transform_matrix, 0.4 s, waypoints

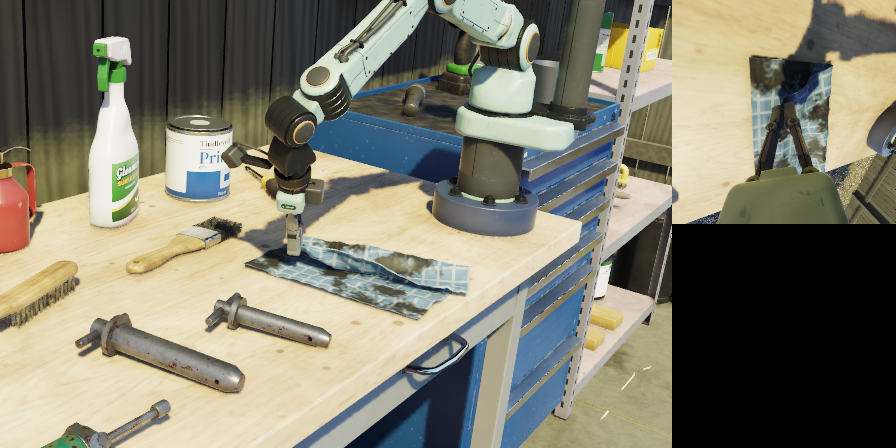R 395 -144 46, -41 -13 -90, -86 -27 43, 2. Camera 1370 354 469, -86 -39 -34, -44 89 8
matrix: 0.298 -0.860 -0.414 0.395 -0.955 -0.268 -0.129 -0.144 0.000 0.433 -0.901 0.046; gripper: 0.002

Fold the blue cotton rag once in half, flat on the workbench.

matrix: -0.027 -0.904 -0.426 0.422 -1.000 0.025 0.010 -0.189 0.001 0.426 -0.905 0.032
